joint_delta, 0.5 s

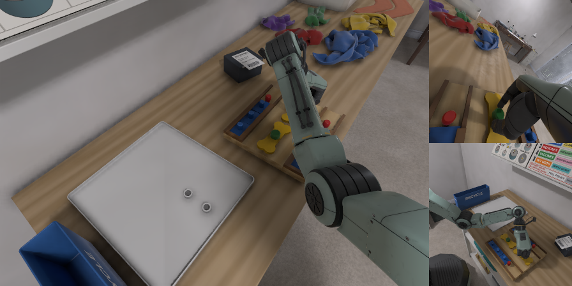R joints 34 46 65 -37 -100 67, 594 -484 58, -1 0 -100, -36 -93 1, 16, tips 18 31 148, 21 78 150, 8 54 84, -13 50 75. Torso joints 514. Base. Camera 362 101 573, 47 -42 -78, -69 -72 -3

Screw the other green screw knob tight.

R500501499501499500488t481510500i518493500m500500499r500500499 B500500500
